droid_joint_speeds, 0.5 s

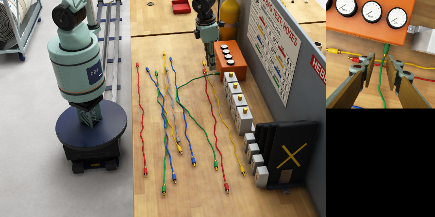R joints -8 36 104 7 33 -38, 815 136 895, 11 8 -99, 65 -76 1, 28. Torso joints 34. Base. Camera 1419 -1261 1895, -41 64 -65, 86 51 -4

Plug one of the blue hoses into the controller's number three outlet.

[-0.03, -0.13, 0.25, 0.15, -0.05, -0.82, 0.84, 0.000, 0.000, 0.000, 0.000]
